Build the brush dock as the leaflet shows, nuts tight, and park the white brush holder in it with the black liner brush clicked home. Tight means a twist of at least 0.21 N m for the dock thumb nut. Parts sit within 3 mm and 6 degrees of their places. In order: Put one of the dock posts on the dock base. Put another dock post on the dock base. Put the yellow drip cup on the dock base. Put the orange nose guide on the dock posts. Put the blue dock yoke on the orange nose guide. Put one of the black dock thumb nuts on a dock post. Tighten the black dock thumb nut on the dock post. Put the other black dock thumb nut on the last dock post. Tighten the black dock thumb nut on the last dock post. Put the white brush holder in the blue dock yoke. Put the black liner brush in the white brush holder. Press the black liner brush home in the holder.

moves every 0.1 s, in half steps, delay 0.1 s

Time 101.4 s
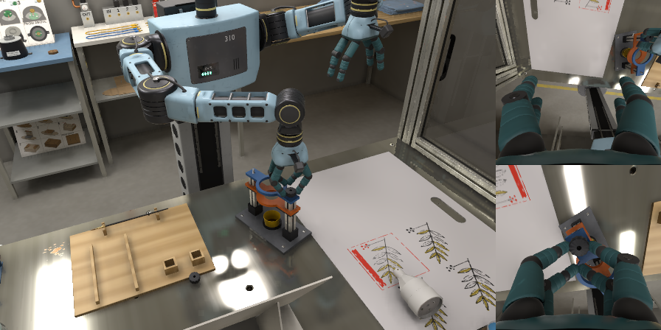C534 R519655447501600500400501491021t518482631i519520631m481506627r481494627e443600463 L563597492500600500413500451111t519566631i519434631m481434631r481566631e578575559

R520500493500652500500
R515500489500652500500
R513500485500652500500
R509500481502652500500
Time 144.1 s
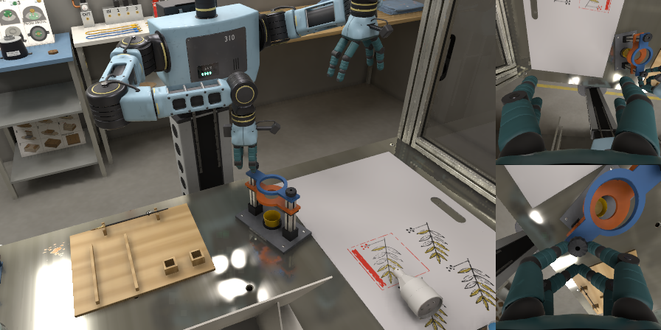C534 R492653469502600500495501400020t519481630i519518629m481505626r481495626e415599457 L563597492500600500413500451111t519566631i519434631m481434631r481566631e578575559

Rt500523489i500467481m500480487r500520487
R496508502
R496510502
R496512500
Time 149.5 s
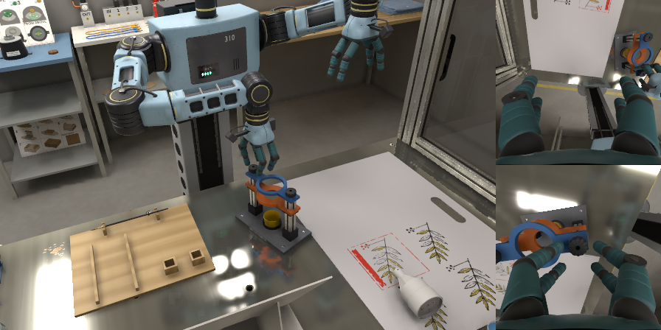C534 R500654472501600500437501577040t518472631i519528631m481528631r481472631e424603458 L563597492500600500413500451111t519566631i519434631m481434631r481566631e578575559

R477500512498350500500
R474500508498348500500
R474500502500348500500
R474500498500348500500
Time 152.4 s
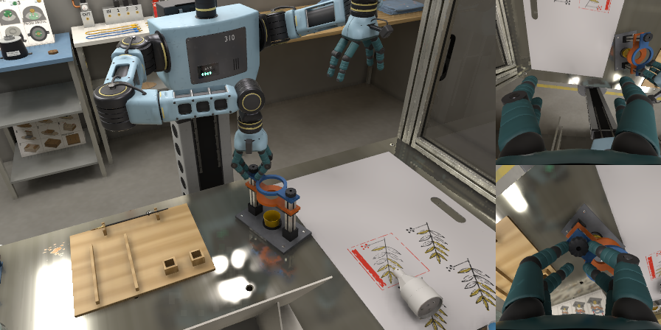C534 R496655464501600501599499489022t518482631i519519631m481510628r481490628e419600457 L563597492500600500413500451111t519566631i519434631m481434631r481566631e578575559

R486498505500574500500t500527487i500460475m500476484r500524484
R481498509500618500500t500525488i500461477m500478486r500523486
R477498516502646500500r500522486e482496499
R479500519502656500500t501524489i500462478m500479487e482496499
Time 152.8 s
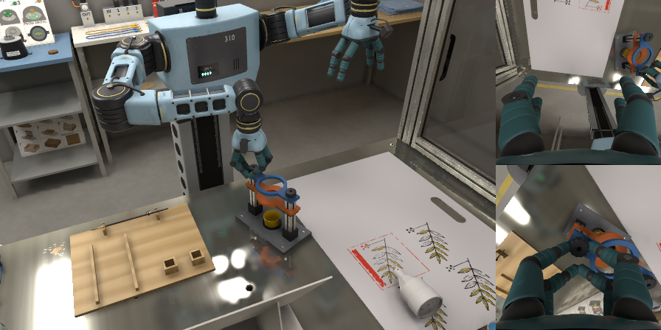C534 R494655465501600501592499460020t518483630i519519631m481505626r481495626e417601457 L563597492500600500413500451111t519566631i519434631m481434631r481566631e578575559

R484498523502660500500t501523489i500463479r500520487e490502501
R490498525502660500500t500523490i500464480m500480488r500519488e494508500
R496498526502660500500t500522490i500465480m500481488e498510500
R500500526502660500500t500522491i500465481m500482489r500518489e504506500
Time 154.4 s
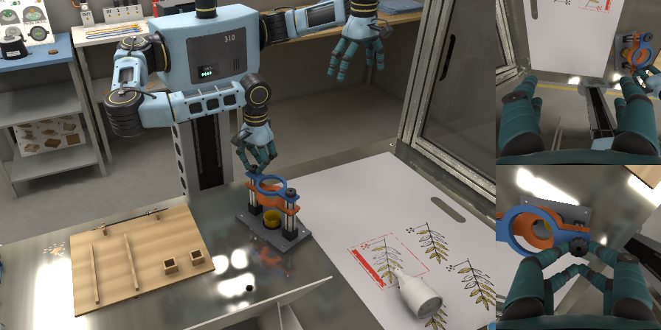C534 R500656472501600499429501571021t518482630i519519631m481505626r481495626e424605458 L563597492500600500413500451111t519566631i519434631m481434631r481566631e578575559

R503500478502662500500
R496500476502660500500
R490500477502660500500
R485500479500660500500
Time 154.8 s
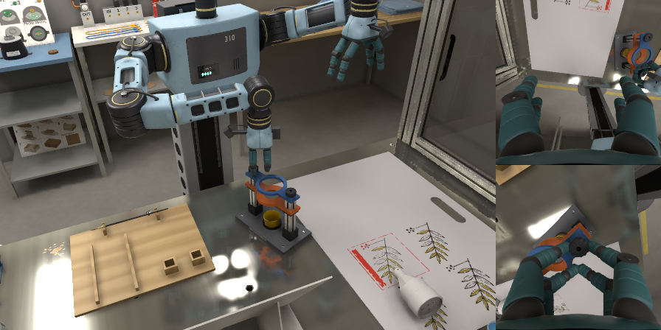C534 R501656468500600500522500598021t518482630i519519631m481505626r481495626e425606458 L563597492500600500413500451111t519566631i519434631m481434631r481566631e578575559

R481500481500660500500
R481500487500634500500
R487500493500588500500
hold
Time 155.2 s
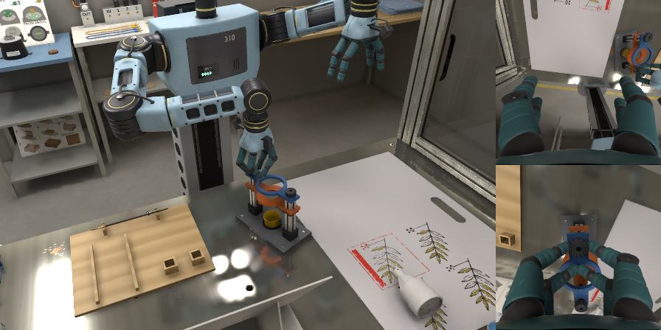C534 R498656465500600501586499550021t518482630i519519631m481505626r481495626e422607458 L563597492500600500413500451111t519566631i519434631m481434631r481566631e578575559

hold
hold
hold
Rt501514495i500477490m500489495r500510495
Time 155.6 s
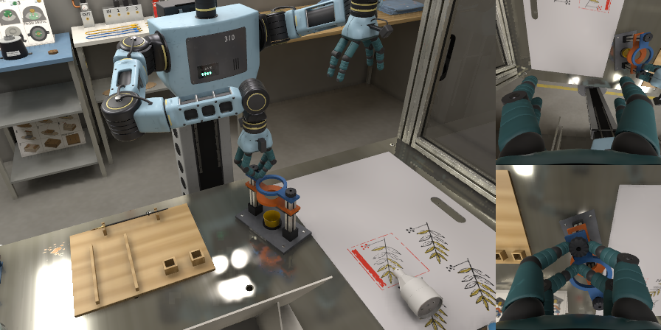C534 R498656464500600501592500540021t518482630i519519631m481505626r481495626e422607458 L563597492500600500413500451111t519566631i519434631m481434631r481566631e578575559

Rt500505498i500492497m500496498r500504498
Rt500499500i500501500m500501500r500499500
Rt500497500i500503500m500503500r500497500
Rt500495500i500505500m500505500r500495500
Rt500490500i500510500m500515503r500485503
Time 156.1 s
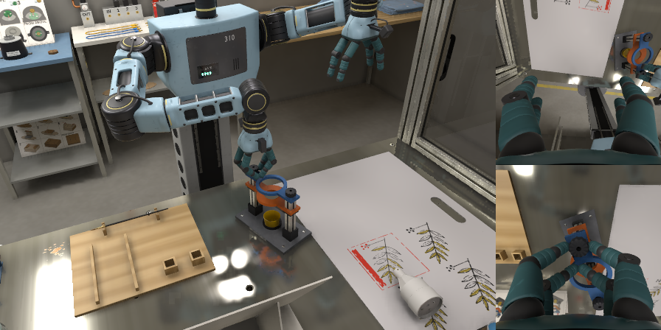C534 R498656464500600501591500540026t518480630i519522631m481508627r481492627e422607458 L563597492500600500413500451111t519566631i519434631m481434631r481566631e578575559

Ri500507500m500517503r500483503
Rt500496500i500503500m500515503r500485503
Rm500510502r500491502
Rr500495501
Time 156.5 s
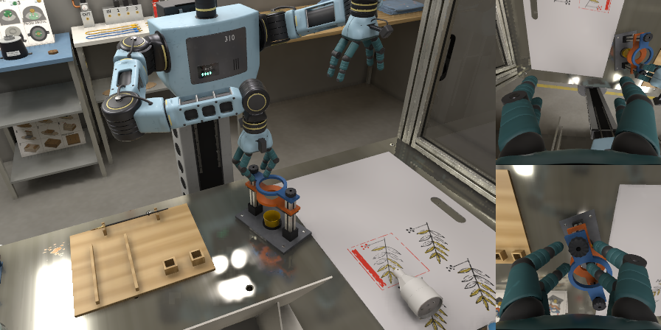C534 R498656464500600500591500540041t518471631i519529631m481522630r481478630e422607458 L563597492500600500413500451111t519566631i519434631m481434631r481566631e578575559

R498498502500492500500r500497501
R504494506500450500500
R511490511500402500500
R513490517498366498500m500501500
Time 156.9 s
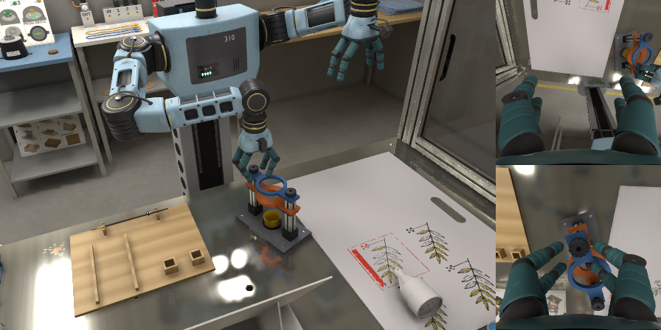C534 R498655465500600501586500552040t518472631i519528631m481527631r481473631e423607458 L563597492500600500413500451111t519566631i519434631m481434631r481566631e578575559

R511492521498348498500
R508496524498342498500
R504496526498340500500
R498498526498340500500
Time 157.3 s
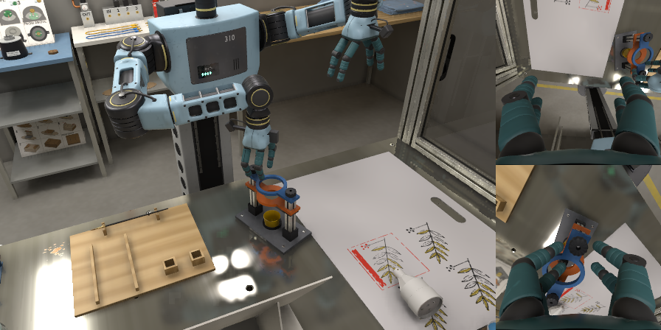C534 R501654468501600500520500598040t518472631i519528631m481528631r481472631e425605458 L563597492500600500413500451111t519566631i519434631m481434631r481566631e578575559

R492498527498340500500
R486500525498340500500
R481500521498340500500
R479500517498340500500
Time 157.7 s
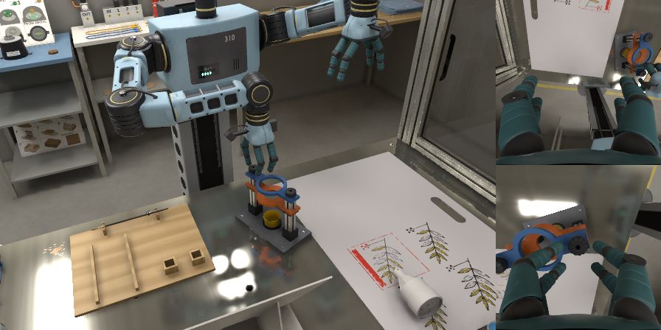C534 R500654472501600499437501578040t518472631i519528631m481528631r481472631e424604458 L563597492500600500413500451111t519566631i519434631m481434631r481566631e578575559

R477498512498340500500
R474498506498340500500
R472498500498340500500
R474500494500340500500
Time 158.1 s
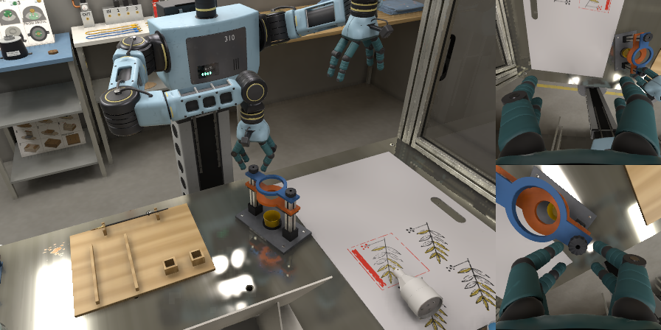C534 R497654473502600499401502512040t518472631i519528631m481528631r481472631e421603457 L563597492500600500413500451111t519566631i519434631m481434631r481566631e578575559

R475500492500340500500e476488498
R479500485500340500500
R483500483498340500500
R487500479498340498500
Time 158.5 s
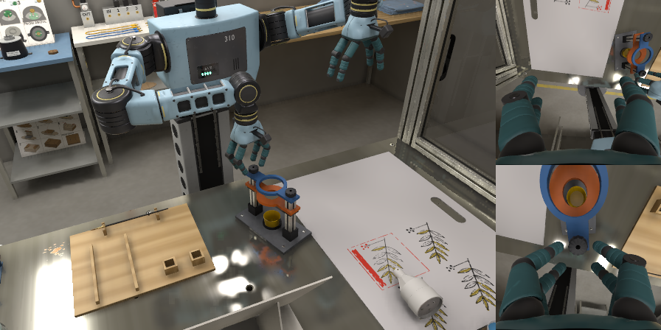C534 R493654472502600501436502423040t518472631i519528631m481528631r481472631e416601457 L563597492500600500413500451111t519566631i519434631m481434631r481566631e578575559

R492500476498340498500
R496500476498340500500
R502498476498340500500
R509498479498340500500
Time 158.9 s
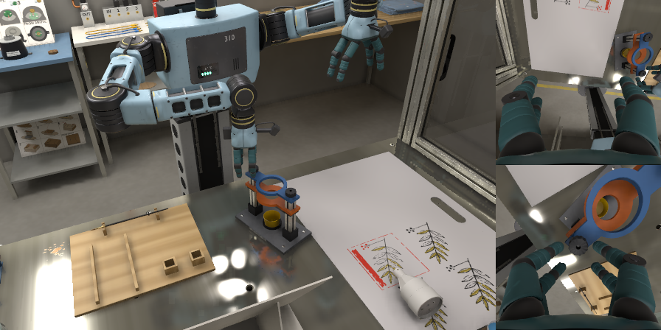C534 R492654468502600501519501402040t518472631i519528631m481528631r481472631e415601457 L563597492500600500413500451111t519566631i519434631m481434631r481566631e578575559

R513500481498340500500
R517502487498340500500
R519506491498348500500
R516504495498388500500
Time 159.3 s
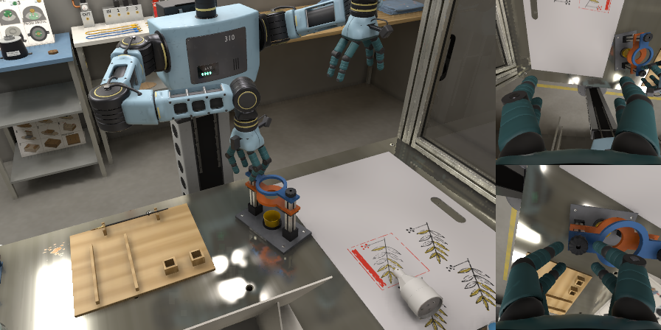C534 R494655465501600501588500452040t518472631i519528631m481528631r481472631e418601457 L563597492500600500413500451111t519566631i519434631m481434631r481566631e578575559

R508502497500436498500
R502500500500474498500
hold
hold
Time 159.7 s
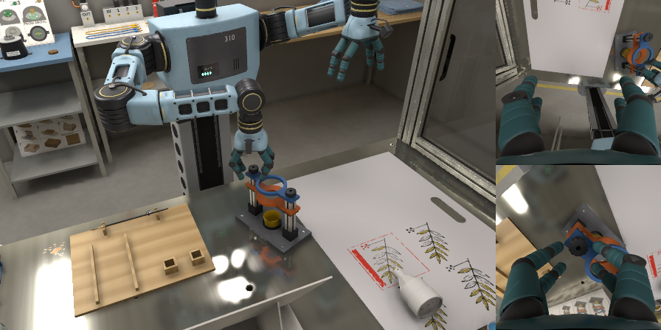C534 R496655464501600501599499489040t518472631i519528631m481528631r481472631e419601457 L563597492500600500413500451111t519566631i519434631m481434631r481566631e578575559

hold
Rt500511500i500488500m500489500r500511500
hold
Rt500505500i500495500m500495500r500505500
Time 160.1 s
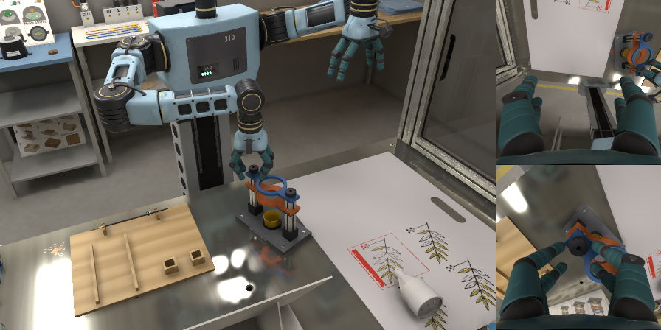C534 R496655464501600501599499489030t518477631i519524631m481524631r481476631e419601457 L563597492500600500413500451111t519566631i519434631m481434631r481566631e578575559

Rt500507498i500487496m500487496r500514496
Rt501519492i500469485m500471486r500529485
Rt501529484i500456470m500459472r500542471
R494498504500526500500t500530483i500456468m500466474
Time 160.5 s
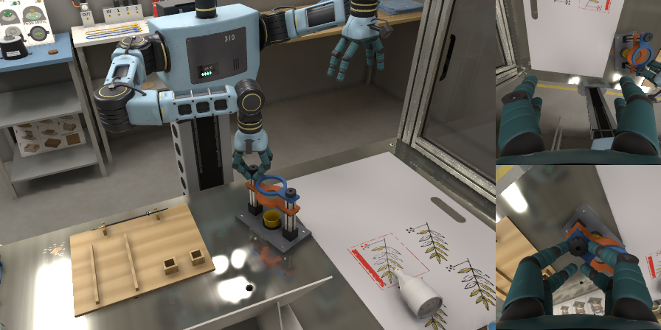C534 R496655464501600501599499489020t519482630i519519631m481505626r481495626e419601457 L563597492500600500413500451111t519566631i519434631m481434631r481566631e578575559

R486498507500574500500t500530484i500456469m500472479r500528479
R481498509500618500500t500528486i500457471m500473481r500527481e484498499
R479498513502646500500e482498499
R481498519502656500500i500458472m500474482r500526482
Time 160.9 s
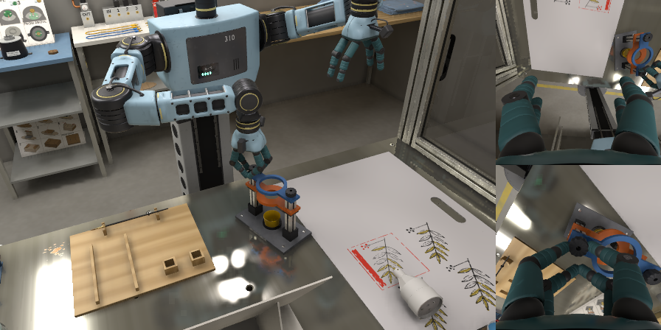C534 R494656465501600501587499451020t519482629i519518631m481505626r481496626e417601457 L563597492500600500413500451111t519566631i519434631m481434631r481566631e578575559

R484498523502660500500t500527487i500459473r500525482
R490498525502660500500t500526487i500459474m500475483r500524483
R494498526502660500500t500525488i500460476m500476484
R500498526502660500500i500461476r500523484
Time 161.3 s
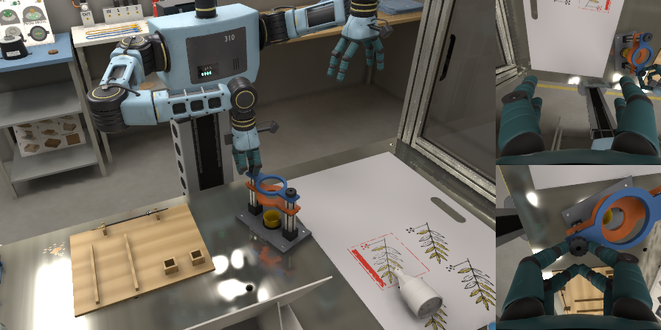C534 R492656468502600500507500400020t519482630i519519631m481505626r481496626e415601457 L563597492500600500413500451111t519566631i519434631m481434631r481566631e578575559

R506498526502660500500m500477485
R512498523502662500500t500524489i501461477r500522485
R515500521502662500500
R519500517502662500500
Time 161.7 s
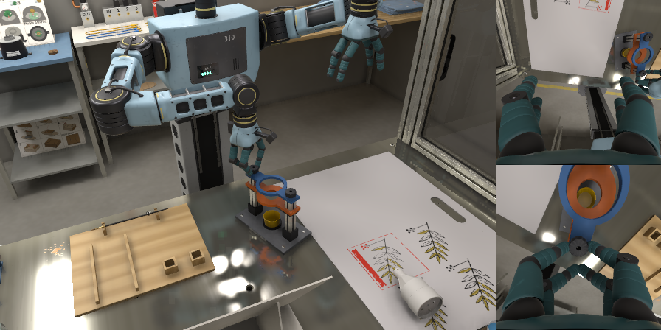C534 R493656472502600500427501431020t519482630i519519631m481505626r481496626e417603457 L563597492500600500413500451111t519566631i519434631m481434631r481566631e578575559

R521500511500660500500e528504502
R522498507500660500500i501462478m500478486r500522486e528500502
R524498500500660500500
R522498495500660498500
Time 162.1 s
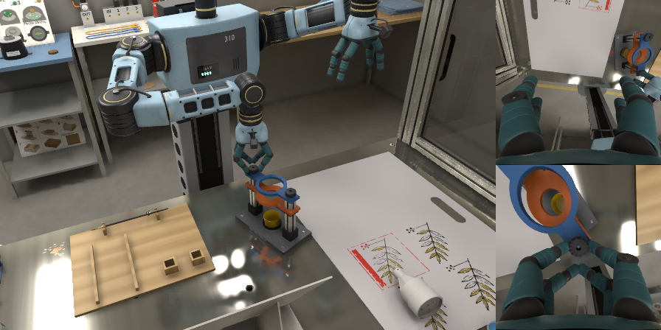C534 R497656473501600499401501513020t519482630i519519631m481506626r481496626e422604457 L563597492500600500413500451111t519566631i519434631m481434631r481566631e578575559

R519500491500660498500
R517500485500660498500
R513500483502660500500t500523490i501463478m500479486r500521486
R509500479502662500500
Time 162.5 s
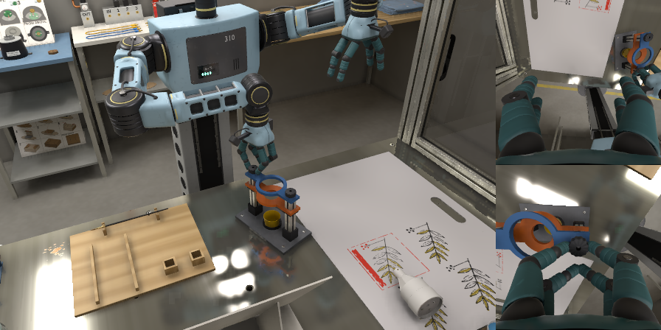C534 R500656471500600499438501578020t519482630i519519631m481506626r481496626e424605458 L563597492500600500413500451111t519566631i519434631m481434631r481566631e578575559

R503500478502662500500i501463479
R496500476500660500500i501463479m500479487
R490500477500660500500i501464479r500520487
R485500479500660500500i501464479
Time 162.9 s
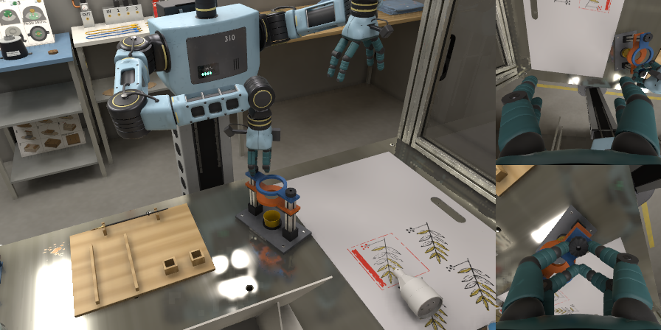C534 R501656467500600500532500595020t519482630i519519631m481506626r481496626e425607458 L563597492500600500413500451111t519566631i519434631m481434631r481566631e578575559

R481500481500660500500i501464479
R481500487500634500500t500522490i502464479m500480487
R487500493500588500500i502464479
Ri502464479
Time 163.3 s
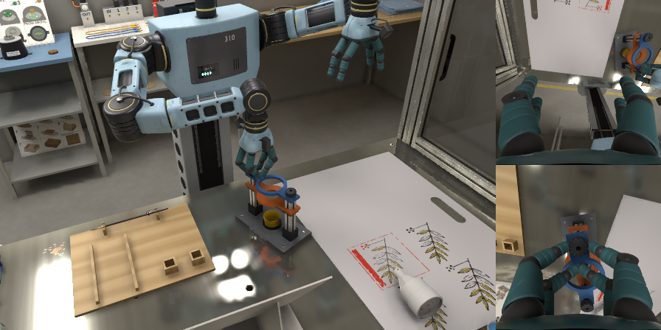C534 R498656465500600501589499546020t519482630i519519631m481506626r481496626e422608458 L563597492500600500413500451111t519566631i519434631m481434631r481566631e578575559

Ri502464479
Ri502464479m500479487
Ri502464479
Rt500517493i502471486m500484491r500516491
Rt500506498i501490496m500494497r500506497
Rt500499500i500501500m500501500r500499500
Rt500497500i500503500m500503500r500497500
Rt500495500i500505500m500505500r500495500
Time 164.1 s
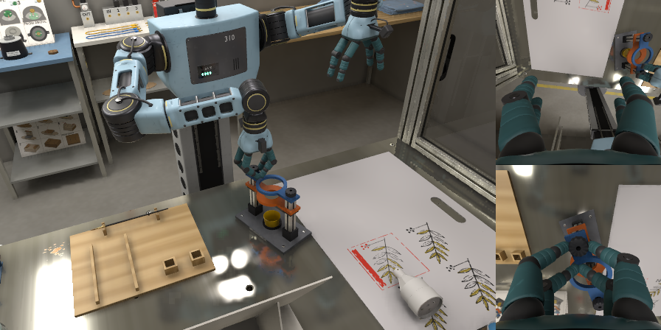C534 R498656464500600501592499540023t519481630i519520631m481507627r481494627e422609458 L563597492500600500413500451111t519566631i519434631m481434631r481566631e578575559

Rt500490501i500509500m500515503r500484503
Ri500507500m500516504r500483504
Rt500496501i500504500m500515503r500484503
Rm500509502r500490502
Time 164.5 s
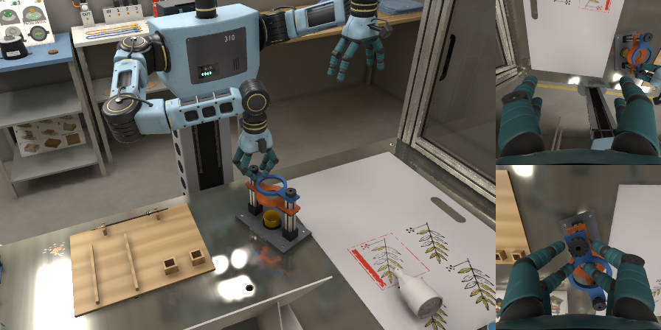C534 R498656464500600501592499540040t519471631i519528631m481520630r481480630e422609458 L563597492500600500413500451111t519566631i519434631m481434631r481566631e578575559

Rm500505501
R498498502500492500500m500503501
R504494506500452500500r500498500
R509492511498404500500m500502500
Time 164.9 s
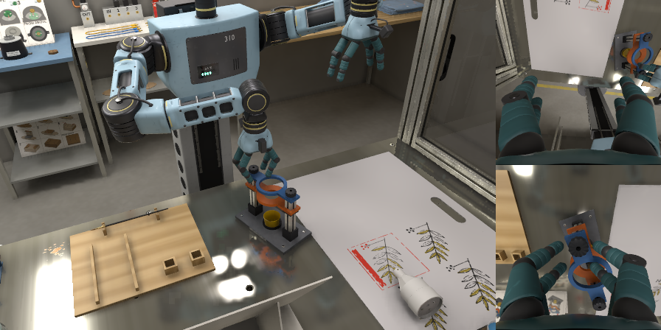C534 R498656464500600501591499541040t519472631i519528631m481526631r481473631e422609458 L563597492500600500413500451111t519566631i519434631m481434631r481566631e578575559

R513492517498366500500m500501500
R511494521498350500500
R508496524498344500500
R504496526500342500500
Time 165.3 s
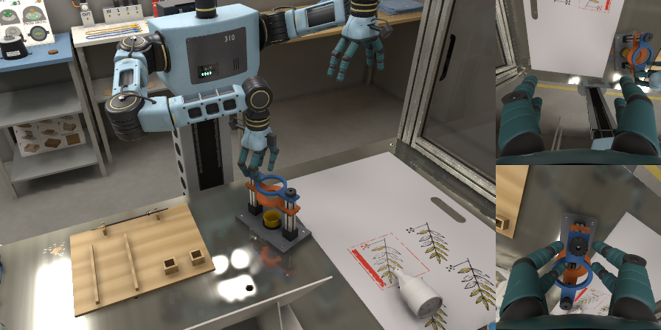C534 R500655467500600500543500591040t519472631i519528631m481528631r481472631e425607458 L563597492500600500413500451111t519566631i519434631m481434631r481566631e578575559

R498498526500342500500
R492498525500342500500
R488498523498342498500
R483498521498342498500
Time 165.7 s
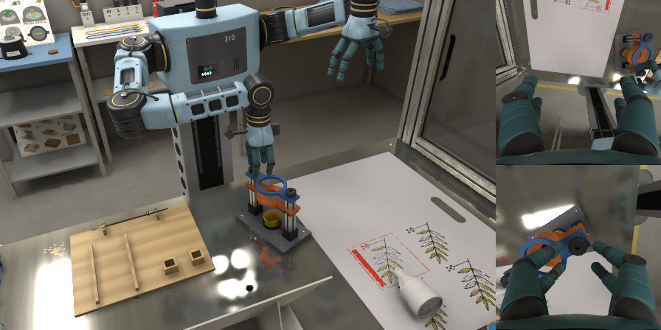C534 R500655470500600500468500595040t519472631i519528631m481528631r481472631e425606458 L563597492500600500413500451111t519566631i519434631m481434631r481566631e578575559

R479498517498342500500
R475500512498342500500
R472500508498342500500
R472500502500342500500
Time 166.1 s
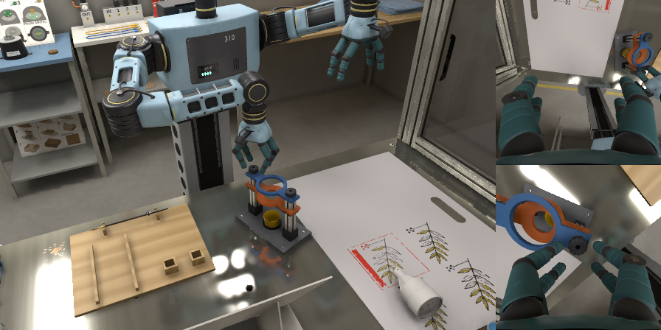C534 R497654473501600499403502526040t519472631i519528631m481528631r481472631e421604457 L563597492500600500413500451111t519566631i519434631m481434631r481566631e578575559

R474500496500342500500
R475500492498342500500
R477500486498342500500e476486498
R481498483498342500500
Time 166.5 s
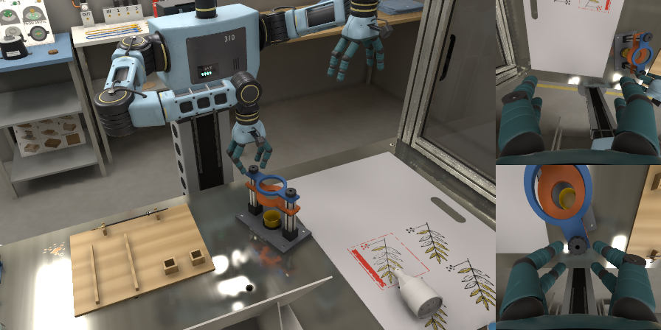C534 R494655473502600500412502452040t519472631i519528631m481528631r481472631e418603457 L563597492500600500413500451111t519566631i519434631m481434631r481566631e578575559

R487498479498342500500
R491498479500342500500
R496500476498342500500
R502500476498342500500
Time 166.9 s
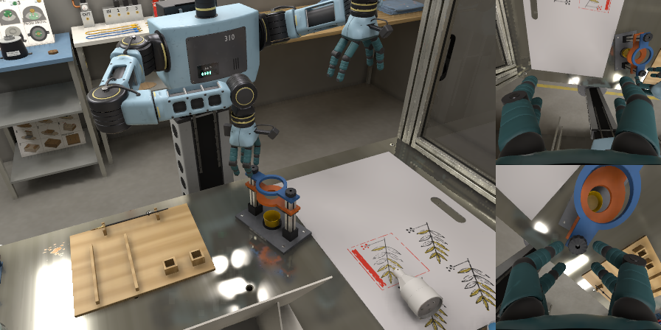C534 R491655469502600501492501400040t519472631i519528631m481528631r481472631e415601457 L563597492500600500413500451111t519566631i519434631m481434631r481566631e578575559

R509502477498342500500
R511504481498350500500
R509504487500390500500
R504504494500436500500
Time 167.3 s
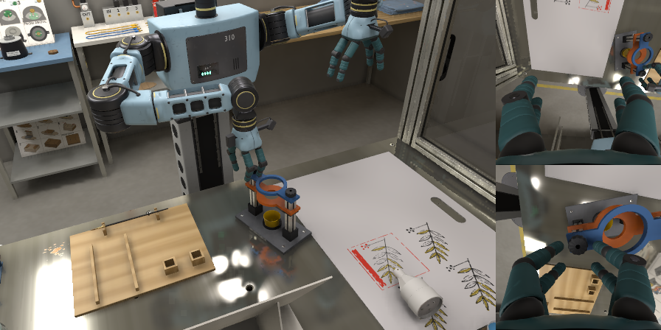C534 R492655466501600501562500422040t519472631i519528631m481528631r481472631e416601457 L563597492500600500413500451111t519566631i519434631m481434631r481566631e578575559

hold
R498500502
hold
hold
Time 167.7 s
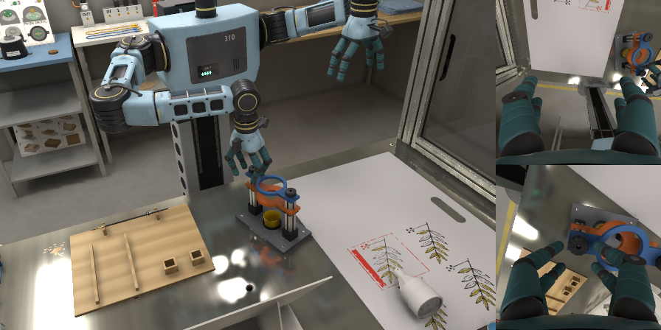C534 R493656465501600501581500442040t519472631i519528631m481528631r481472631e416601457 L563597492500600500413500451111t519566631i519434631m481434631r481566631e578575559

Rt500505500i500495500m500495500r500505500
hold
Rt500505500i500495500m500495500
Rt500505500i500495500m500495500r500504500
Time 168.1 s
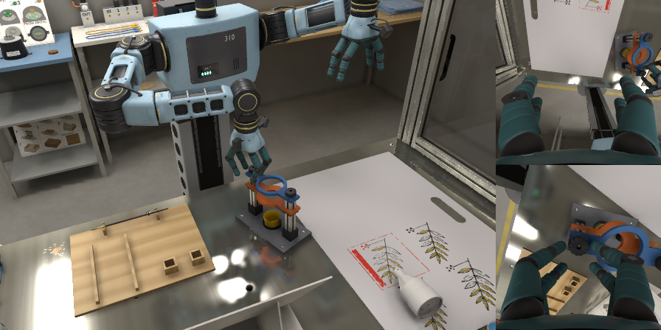C534 R493655465501600501581500442032t519476631i519525631m481524631r481476631e416601457 L563597492500600500413500451111t519566631i519434631m481434631r481566631e578575559

Rt500505500i500495500m500495500r500504500
Rt500505500i500495500m500495500r500504500
Rt500505500i500499500m500495500r500504500
Rt499500500i500501500m500495500r500504500
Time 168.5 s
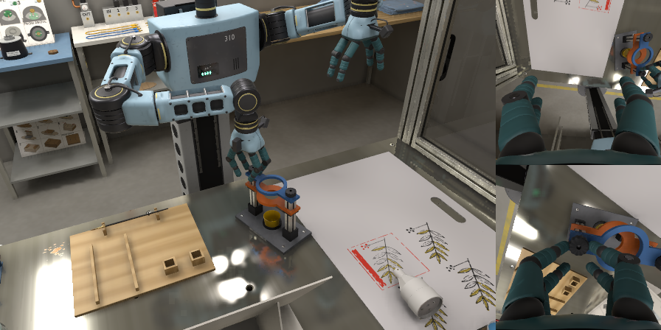C534 R493655465501600501581500442024t519481631i519521631m481518631r481480631e416601457 L563597492500600500413500451111t519566631i519434631m481434631r481566631e578575559

Rt500499500m500495500r500504500
Rm500495500r500504500
Rm500495500r500504501
Ri500499500m500495500r500504501
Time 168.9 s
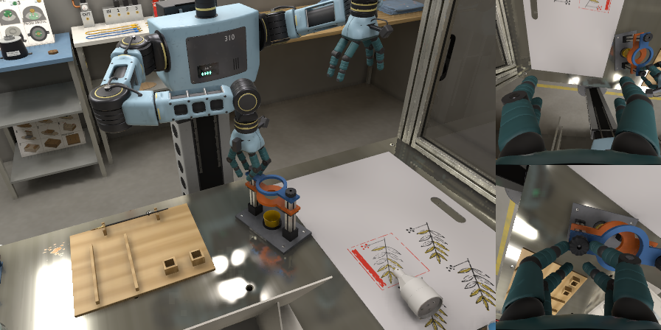C534 R493655465501600501581500442026t519480631i519523631m481513631r481485631e416601457 L563597492500600500413500451111t519566631i519434631m481434631r481566631e578575559

Rm500495500r500505500
Rm500495500r500506500
Rm500495500r500506500
Rm500495500r500505500
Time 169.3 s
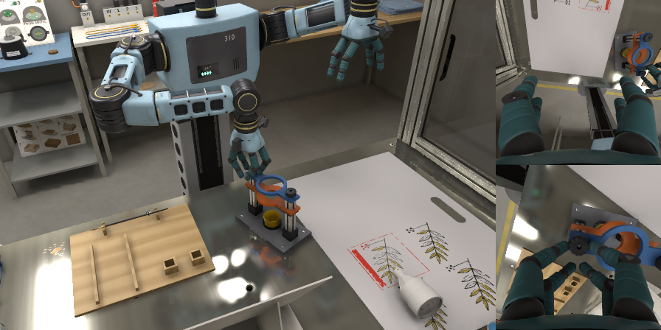C534 R493655465501600501581500442026t519480631i519522631m481507631r481490631e416601457 L563597492500600500413500451111t519566631i519434631m481434631r481566631e578575559

Rt500501500i500498500m500499500
Rt500514495i500479492m500483490r500518490
Rt500526487i500463480m500467475r500533475
Rt500533481i500454467m500459462r500541462
R496498504500524500500t500531481
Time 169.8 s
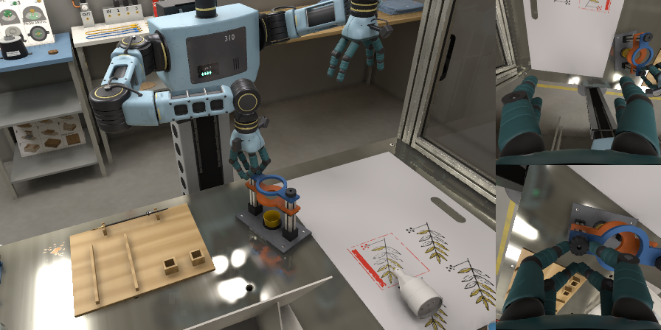C534 R493656465501600501581500442020t519483630i519520631m481504630r481495630e416601457 L563597492500600500413500451111t519566631i519434631m481434631r481566631e578575559

R491498511500570500500t500530483i500454467
R487498517502612500500
R488498523502638500500
R490500525502646500500
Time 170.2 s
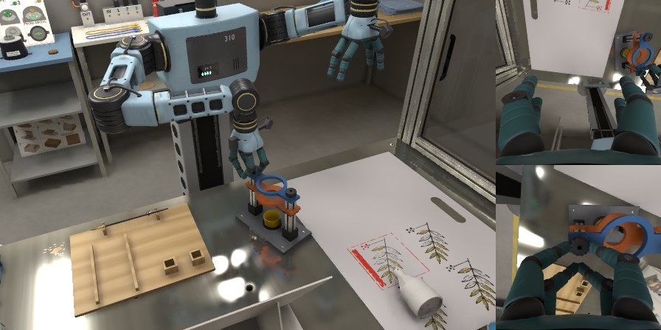C534 R492656466501600501562500421020t519484630i519520631m481504630r481495630e416602457 L563597492500600500413500451111t519566631i519434631m481434631r481566631e578575559

R496500526502650500500e500502500
R500500528502650500500
R506498528502652500500
R512498523502652500500
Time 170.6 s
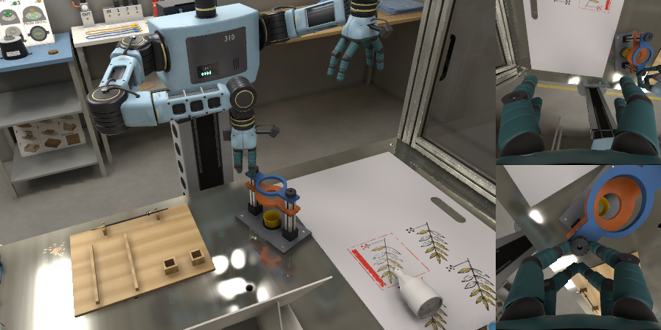C534 R492656470502600501475501403020t519484630i519520631m481504630r481495630e415602457 L563597492500600500413500451111t519566631i519434631m481434631r481566631e578575559

R515498521502652500500
R519500517502650500500
R521500513502650500500
R523500509502652498500
